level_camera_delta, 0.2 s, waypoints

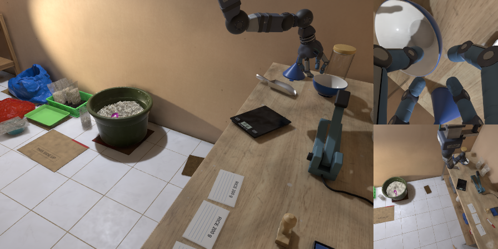R 591 491 1155, 46 89 3, -68 32 66, 46, tips 0 -31 147, 30 0 147, 0 31 147, -31 0 147. Base. Camera 1410, 2 57 82, 100 -4 0

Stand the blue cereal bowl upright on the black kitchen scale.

R497500506500499500500t500500500i500500500m500500500r501500500
